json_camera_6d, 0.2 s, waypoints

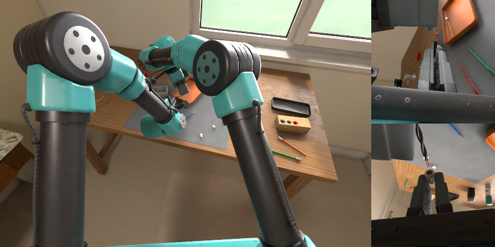R -8 -142 811, 39 73 57, -16 -55 82, 10. L -64 -99 809, 24 -57 79, 28 82 50, 4. Camera 696, 0 -66 -75
{"right": {"position": [-0.008, -0.142, 0.811], "rotation": [-0.906, 0.410, 0.100, -0.160, -0.553, 0.818], "gripper": 0.010}, "left": {"position": [-0.064, -0.099, 0.809], "rotation": [0.930, -0.102, -0.353, 0.280, 0.818, 0.502], "gripper": 0.004}}

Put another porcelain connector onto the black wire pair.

{"right": {"position": [-0.003, -0.137, 0.815], "rotation": [-0.907, 0.410, 0.100, -0.160, -0.553, 0.818], "gripper": 0.000}, "left": {"position": [-0.064, -0.099, 0.809], "rotation": [0.930, -0.103, -0.352, 0.280, 0.818, 0.502], "gripper": 0.000}}
